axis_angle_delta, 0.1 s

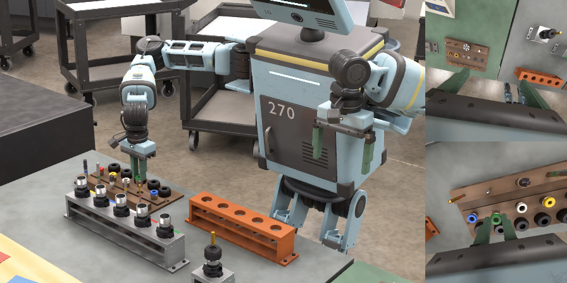R 357 -403 79, -1 0 -100, 0 -100 0, 24. L 457 356 401, 0 0 -100, 0 -100 0, 110. Base. Camera 1644 998 1021, -70 -59 -40, -65 76 0

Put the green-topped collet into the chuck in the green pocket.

right position: 0.5 0.6 4.8; gripper: 0.0
left position: 0.0 0.0 0.0
base: 0.0 0.0 0.0
